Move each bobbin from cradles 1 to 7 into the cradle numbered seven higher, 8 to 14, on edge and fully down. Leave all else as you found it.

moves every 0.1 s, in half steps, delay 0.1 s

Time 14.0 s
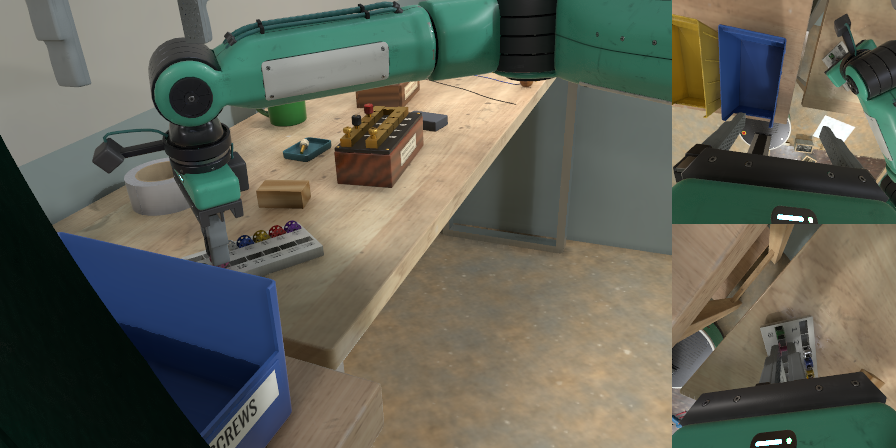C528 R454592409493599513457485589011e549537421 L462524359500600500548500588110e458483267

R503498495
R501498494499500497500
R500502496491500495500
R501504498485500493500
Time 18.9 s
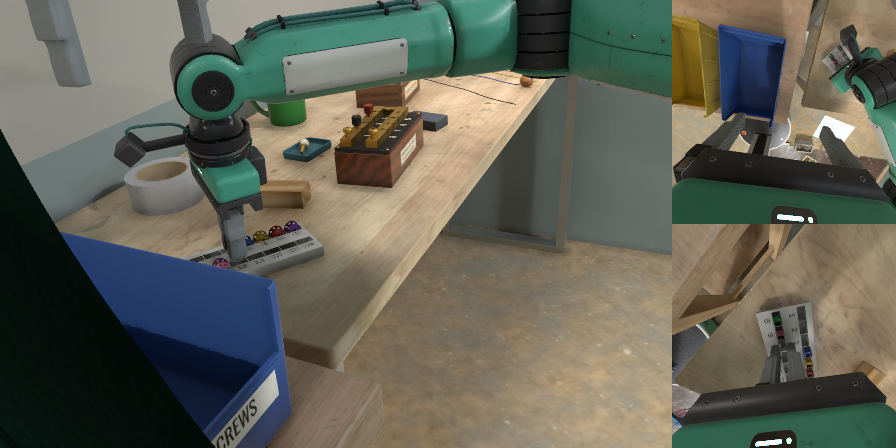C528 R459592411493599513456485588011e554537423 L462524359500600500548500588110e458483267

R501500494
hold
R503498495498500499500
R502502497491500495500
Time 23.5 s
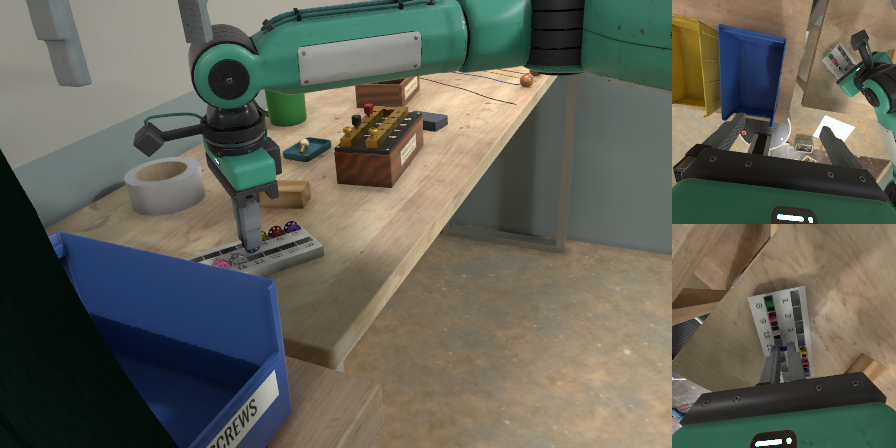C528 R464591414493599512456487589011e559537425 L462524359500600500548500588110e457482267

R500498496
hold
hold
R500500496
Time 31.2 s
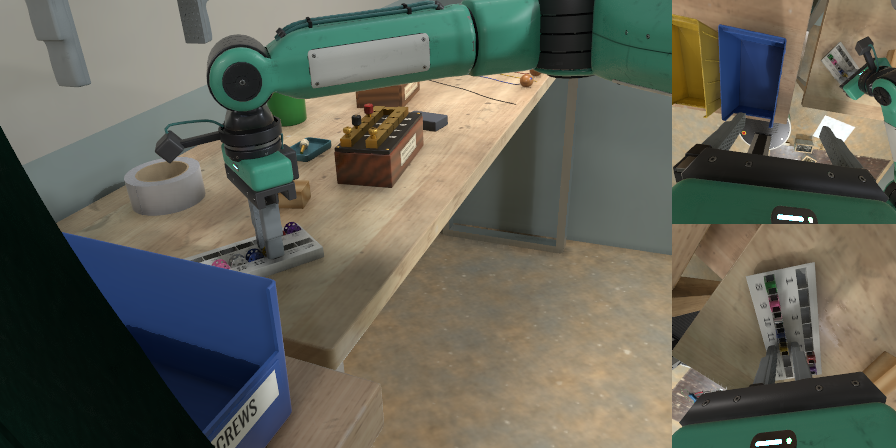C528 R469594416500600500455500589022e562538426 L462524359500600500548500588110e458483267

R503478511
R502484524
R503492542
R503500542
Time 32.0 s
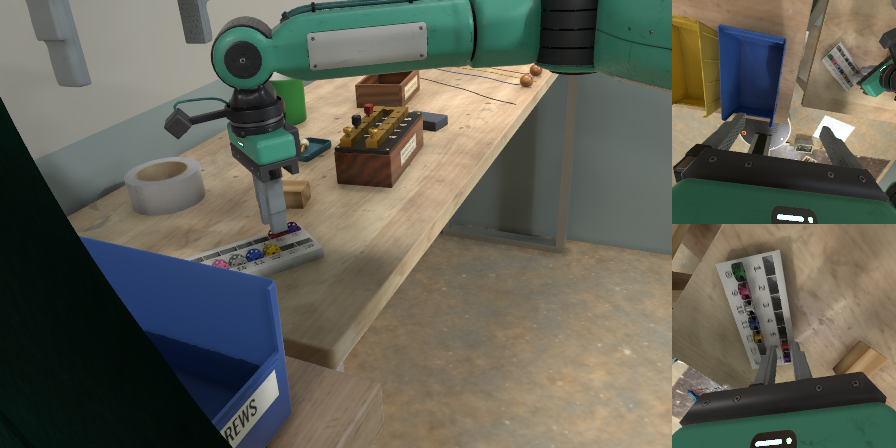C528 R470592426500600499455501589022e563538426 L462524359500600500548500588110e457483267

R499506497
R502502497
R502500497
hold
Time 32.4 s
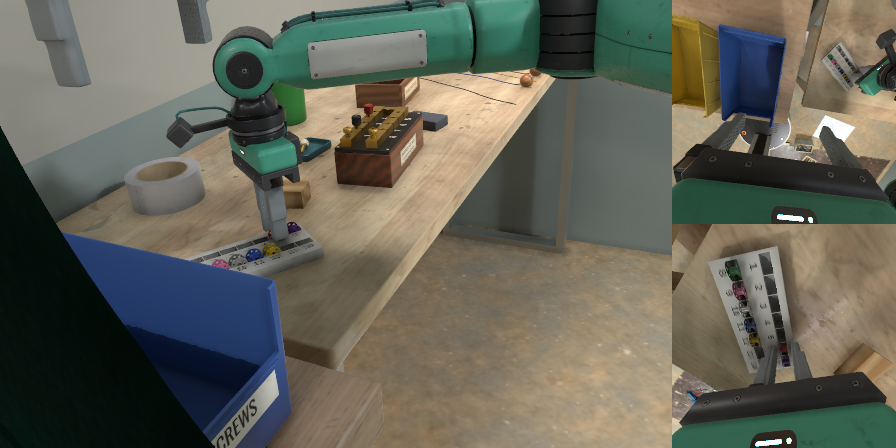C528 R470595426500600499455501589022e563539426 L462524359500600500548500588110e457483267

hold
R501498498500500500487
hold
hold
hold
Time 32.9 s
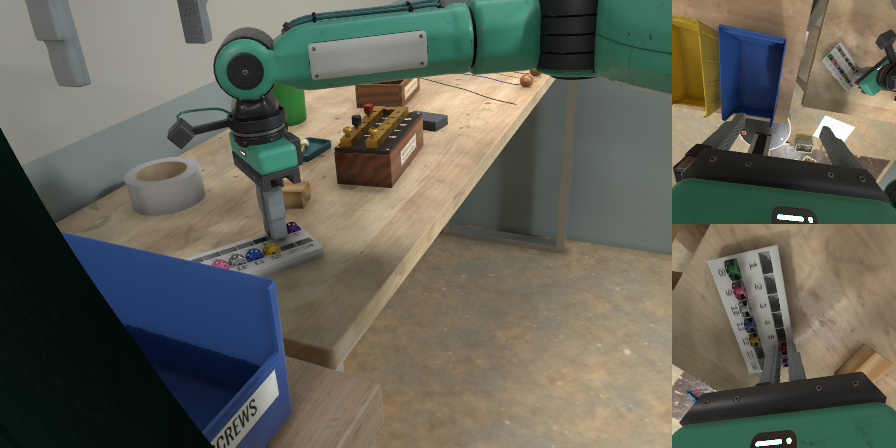C528 R470595426500600499455501589011e563539426 L462524359500600500548500588110e457483267

R499490497
R499478497500500500497
R503474495502500501500e500488500
R507480488503500502500e502490501
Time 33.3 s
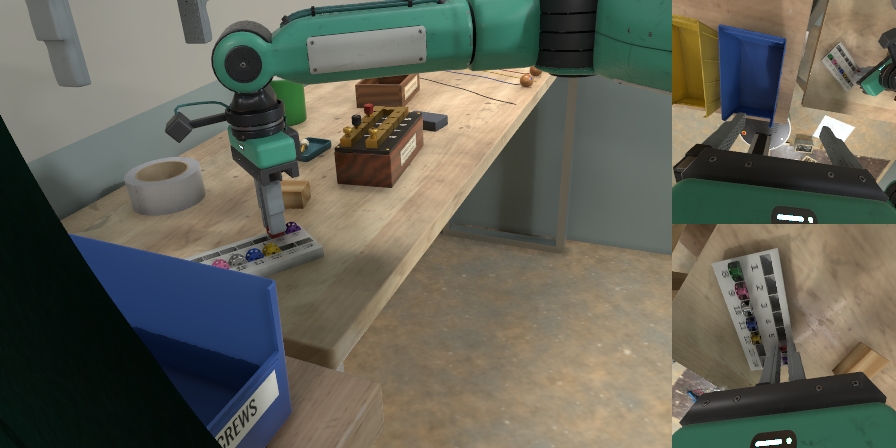C528 R470592426500600499455501589011e563538426 L462524359500600500548500588110e457483267

R511488478509500505500e514492504
R518496466515502509500
R518498462516500508500
R516502470513500506500
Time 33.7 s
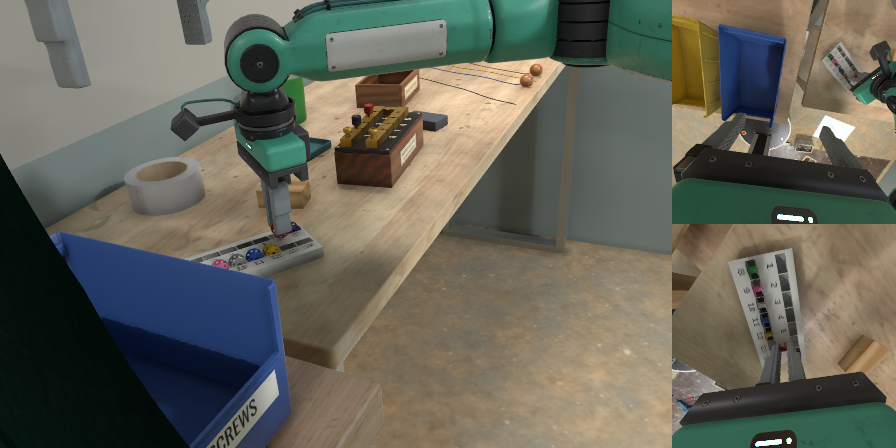C528 R473590421495600507456491589011e567536427 L462524359500600500548500588110e457482267

R510504480507500504500
hold
R502498497
hold
hold
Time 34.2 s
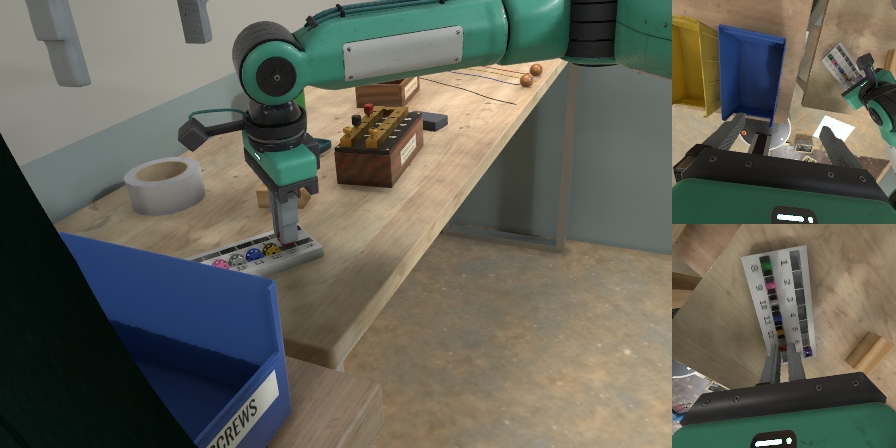C528 R474591418493599512456486589011e570536428 L462524359500600500548500588110e457482267

R501500498502500501500
R501502498
R501502498
R500500496
R501498494
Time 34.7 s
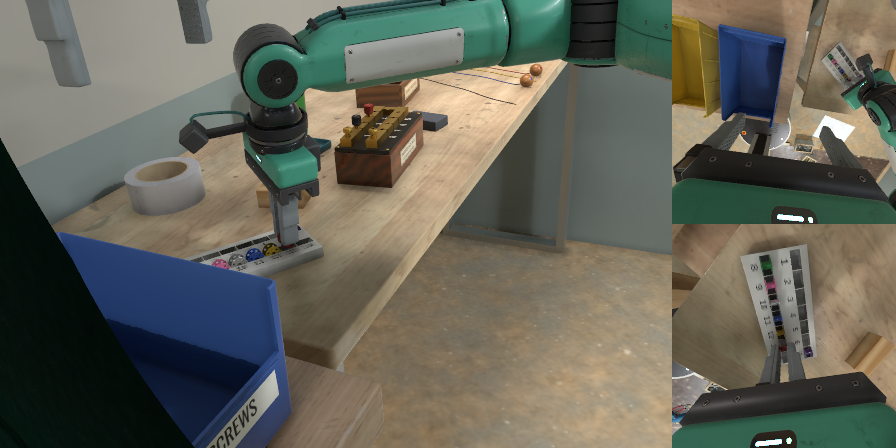C528 R474592418493599513456485589011e570537428 L462524359500600500548500588110e457482267

R503498495499498497500
R502502497491498495500
R498504499485500493500
R500508500484502492500
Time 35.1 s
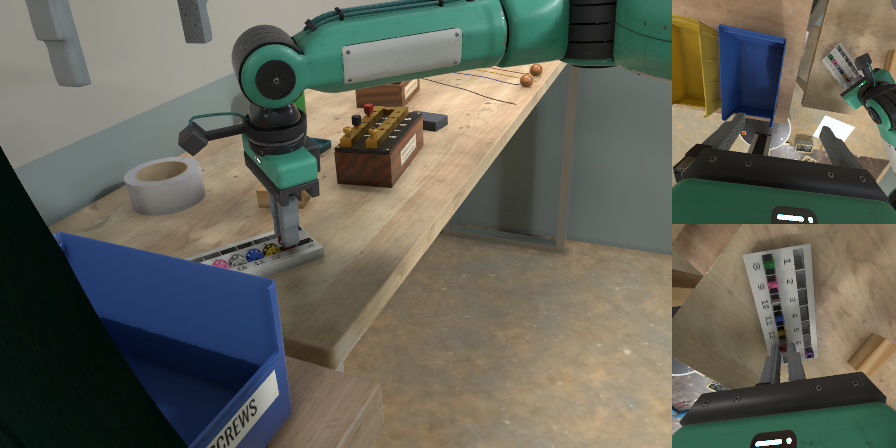C528 R474592418494599510455489589011e569537427 L462524359500600500548500588110e457482267

R500508500486500492500
R499504497
hold
hold
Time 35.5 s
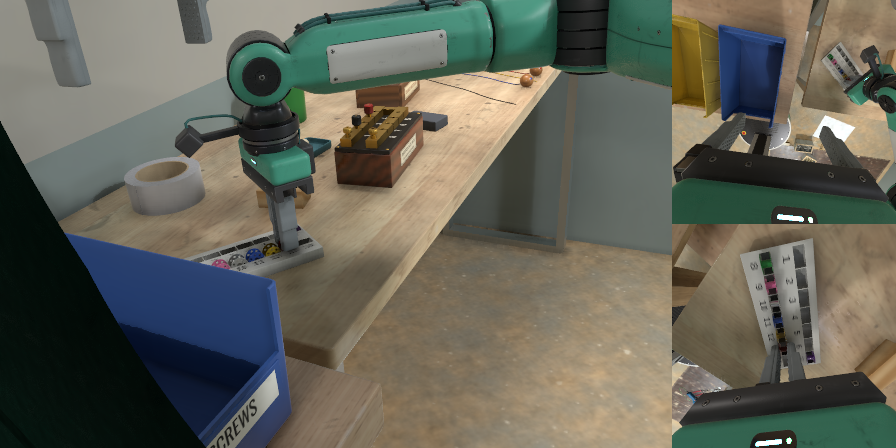C528 R474594418499600500455500589011e567538427 L462524359500600500548500588110e457482267

hold
hold
R501498498500500500511
hold
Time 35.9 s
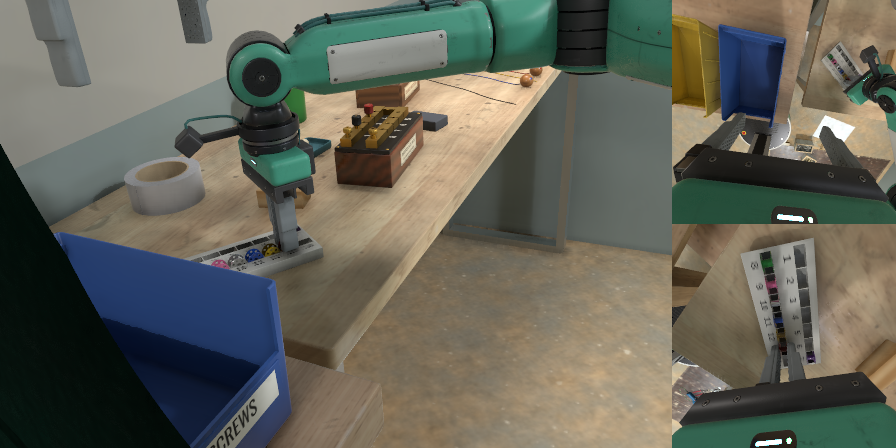C528 R474594418499600500455500589011e567538427 L462524359500600500548500588110e457482267

hold
hold
hold
R501490498498502499500
R501480498
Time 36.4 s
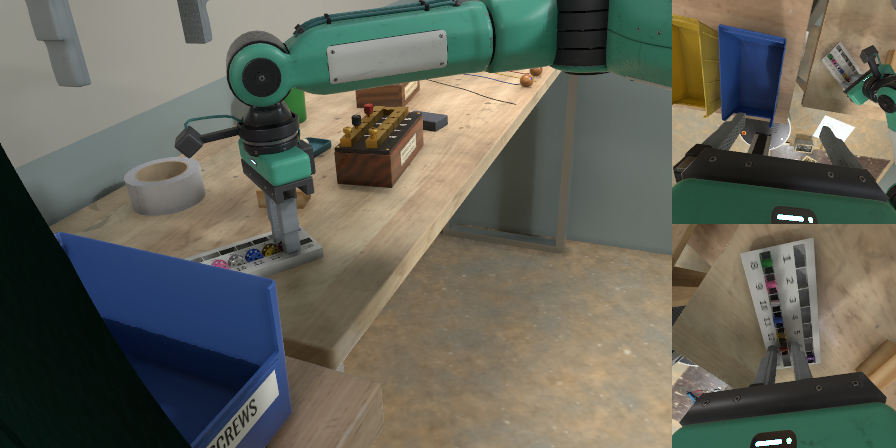C528 R474594418500600500455500589022e567538427 L462524359500600500548500588110e457482267

R501476505
R500478516
R502486532
R504494544
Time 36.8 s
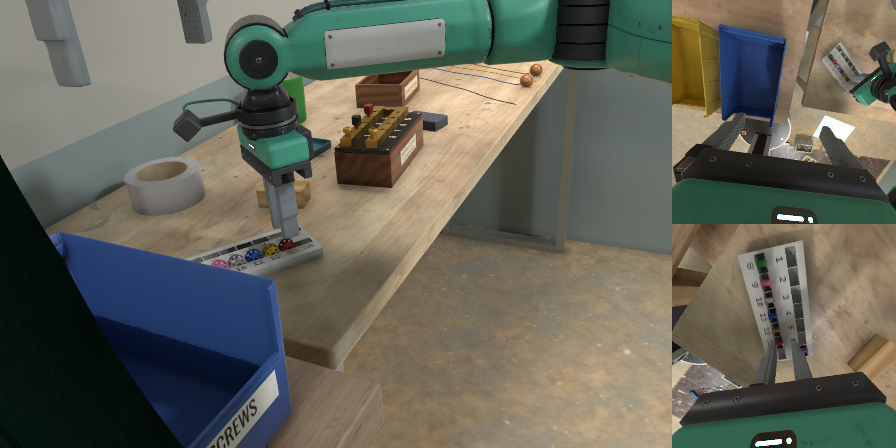C528 R474591420500600499456501590022e567537427 L462524359500600500548500588110e457482267

R504504540
R503510525500500500500
R501514510
R500516500e494504499
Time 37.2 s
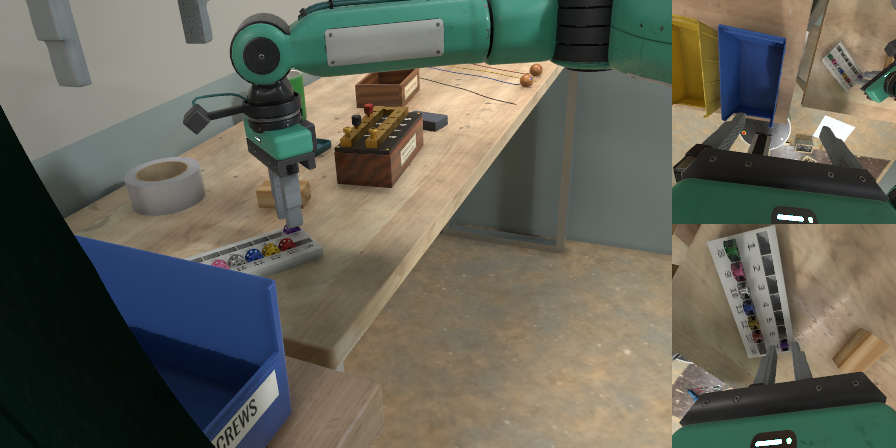C528 R475592429500600499456501590022e568537427 L462524359500600500548500588110e457482267

R500512496e494500499
R502504497
hold
hold
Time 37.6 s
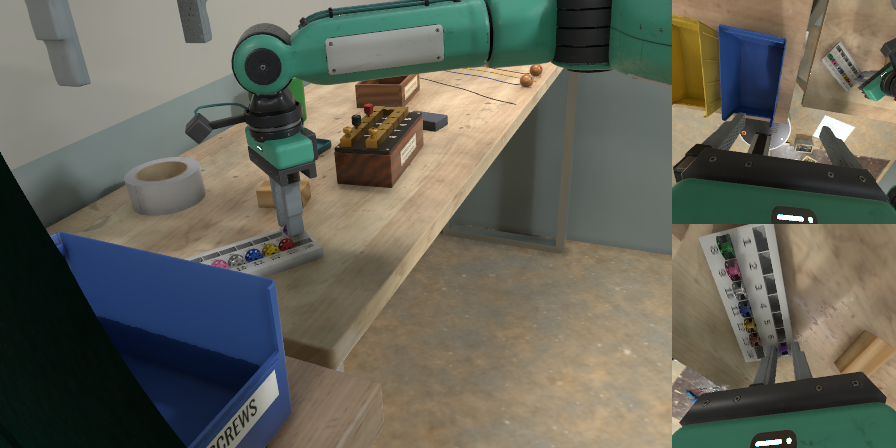C528 R475595429500600499456501590022e568538427 L462524359500600500548500588110e457482267

R499498497
hold
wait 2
R501496498500500500487
hold
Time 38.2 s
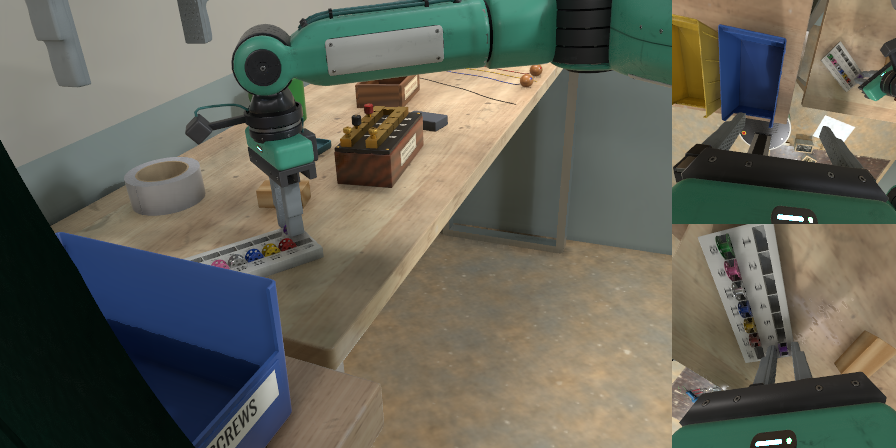C528 R475595429500600499456501590022e568538427 L462524359500600500548500588110e457482267

hold
R502498497
R502492497
R501482498500500500497
R503476495502500501500
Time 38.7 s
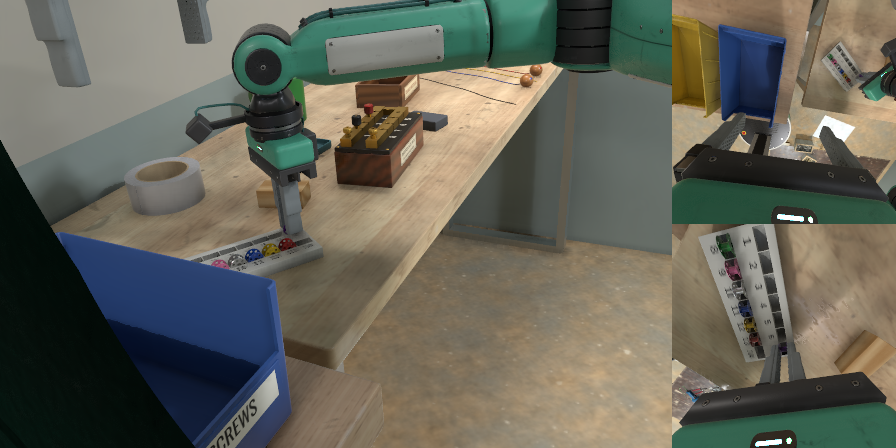C528 R475594429500600499456501590011e568538427 L462524359500600500548500588110e457482267

R504478489503500502500
R510486480509500505500
R517494468515500507500
R520498463516500508500
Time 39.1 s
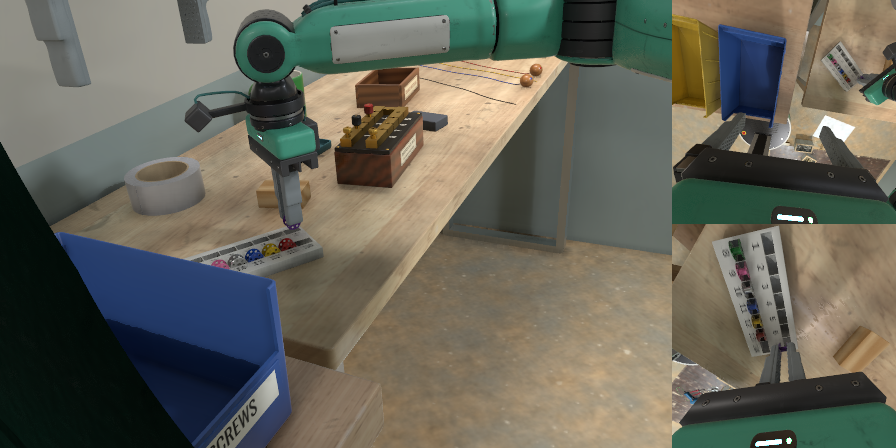C528 R476590427498600502456497590011e570536428 L462524359500600500548500588110e457482267

R514502469512498507500
R511504478509500505500
hold
hold
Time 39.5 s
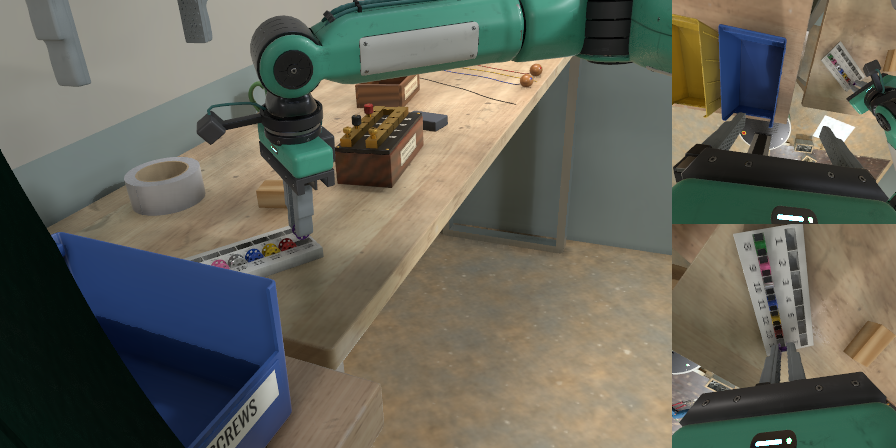C528 R479591421493599512456486589011e575536428 L462524359500600500548500588110e457482267

hold
hold
R501500498500498500500
R501504498
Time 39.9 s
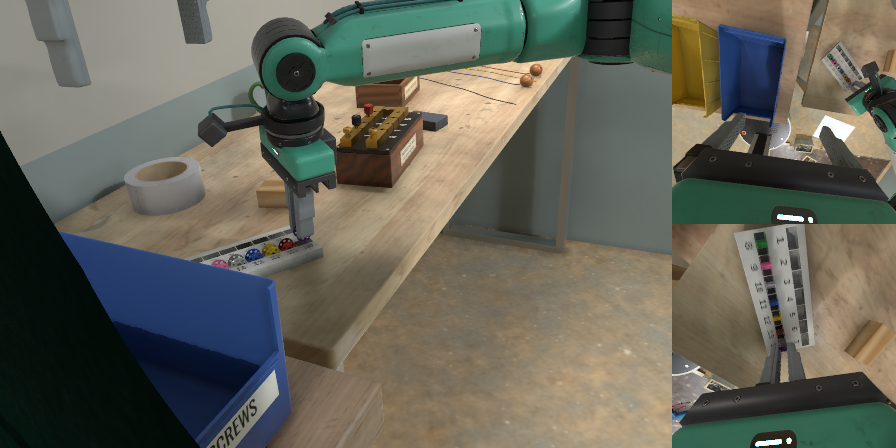C528 R479591420493599512456486589011e575536428 L462524359500600500548500588110e457482267

R502504497
R503500495
hold
R503498495
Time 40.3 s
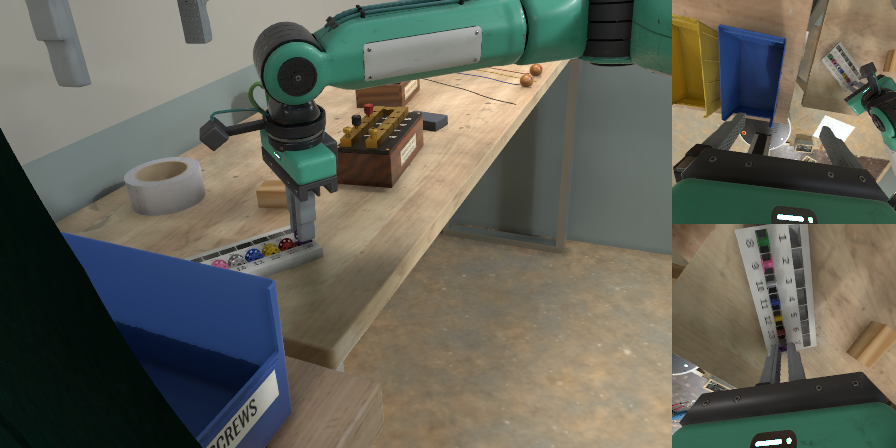C528 R479592420493599512455486588011e575537428 L462524359500600500548500588110e457482267

R500500496491500495500
R498504499485500491500
R499508502484500492500
R500510500485500493500
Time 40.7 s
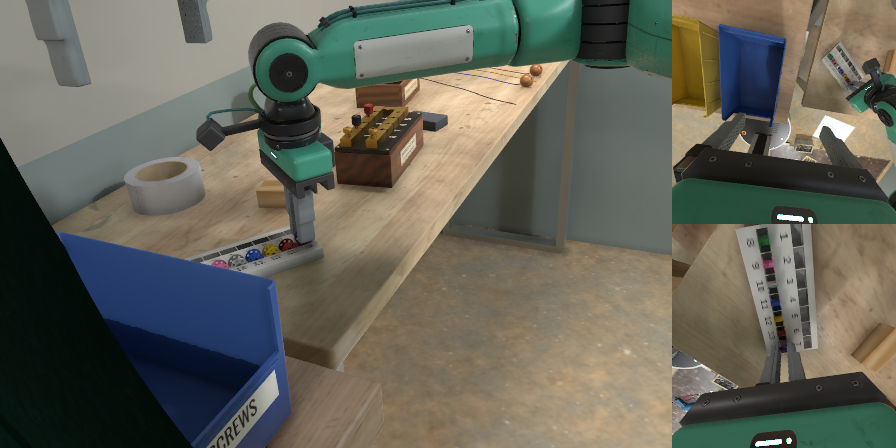C528 R479593420497600505455494589011e573537428 L462524359500600500548500588110e457482267

hold
hold
hold
R501498498500500500511
hold
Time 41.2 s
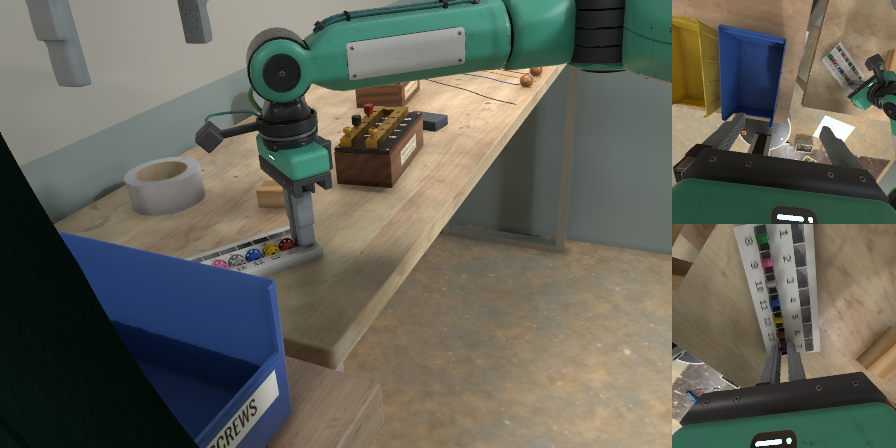C528 R479595420499600500455500589011e572538428 L462524359500600500548500588110e457482267

hold
hold
R502492497
R501484498498502499500
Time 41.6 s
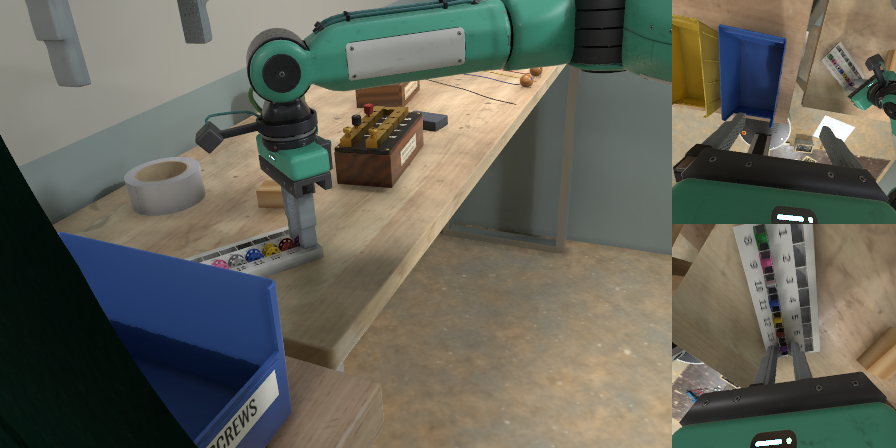C528 R479595420499600499455500589022e572538428 L462524359500600500548500588110e457482267

R499472497498502499513e491484499
R496460495
R488446488500500500538
R478434482
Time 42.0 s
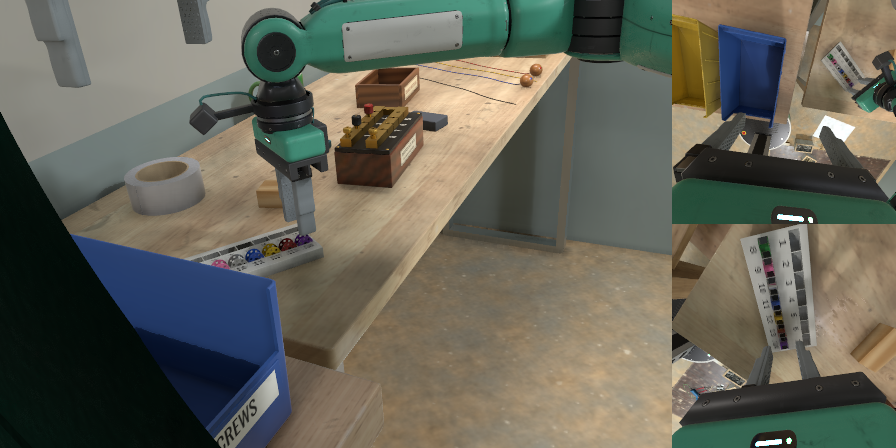C528 R478588420500600498456501590045e572535428 L462524359500600500548500588110e457483267

R467430473501500498540
R461432467501500498540
R458440465
R458450465
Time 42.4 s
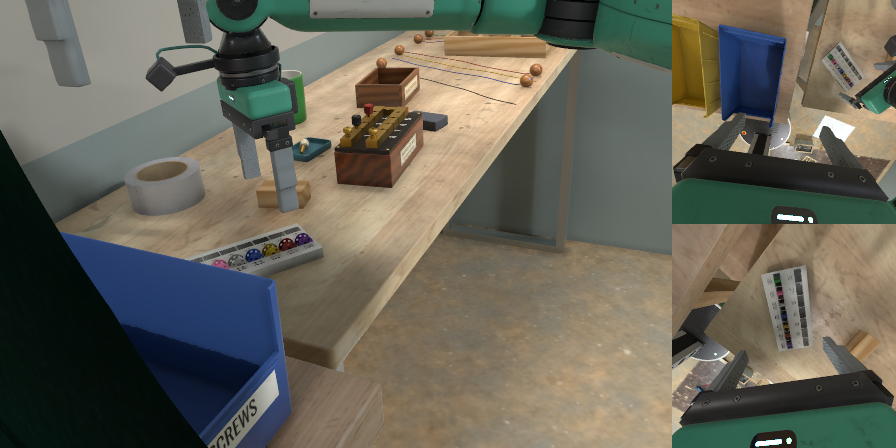C528 R472575415500600499455502590110e563531426 L462524359500600500548500588110e457483267

R463462468
R471474475
R483486482
R494494491e493492496
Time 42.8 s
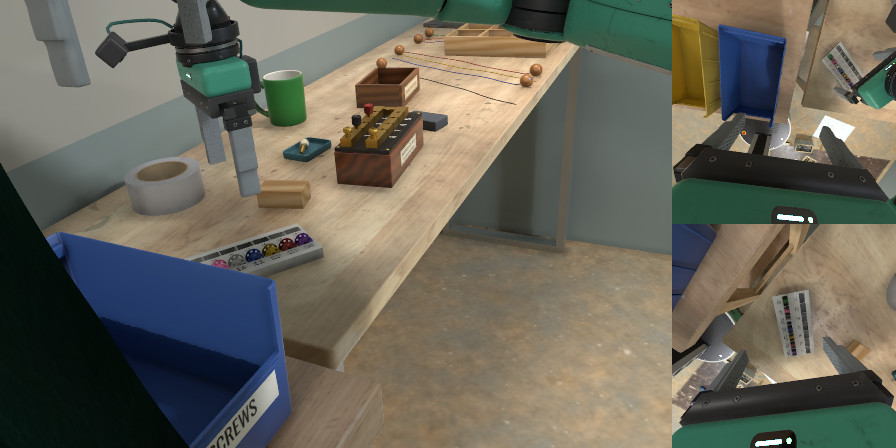C528 R463566409501600498456502590110e554527423 L462524359500600500548500588110e457483267

hold
hold
hold
hold
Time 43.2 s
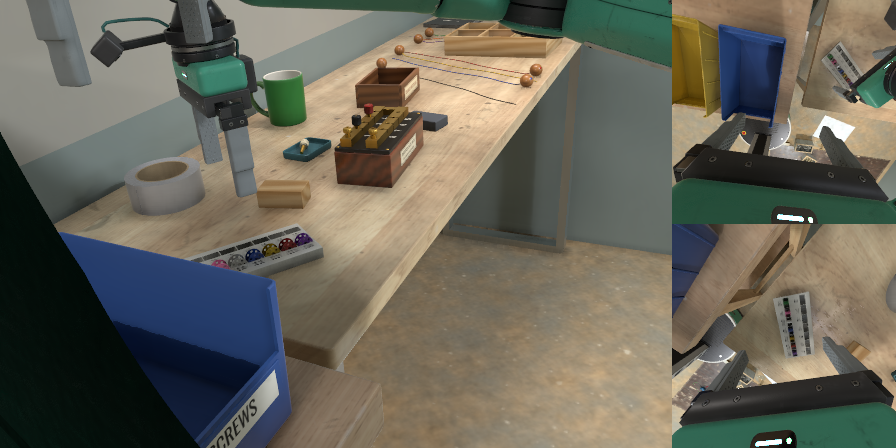C528 R462566408500600498455502590110e553526423 L462524359500600500548500588110e457482267

hold
hold
hold
hold
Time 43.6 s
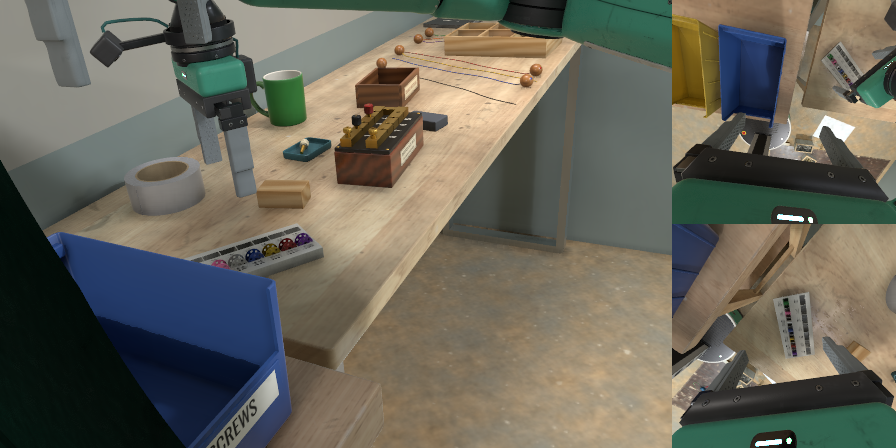C528 R462566408500600498455502590110e553526423 L462524359500600500548500588110e457482267

hold
hold
hold
hold
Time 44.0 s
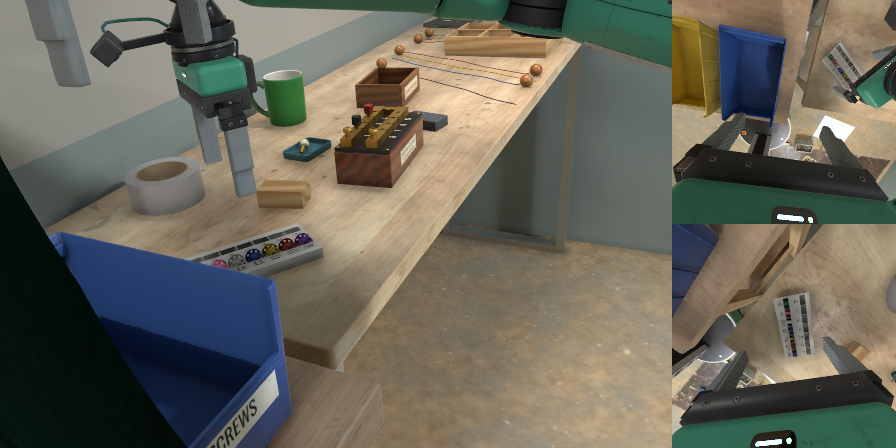C528 R462566408500600498455502590110e553526423 L462524359500600500548500588110e457482267

done
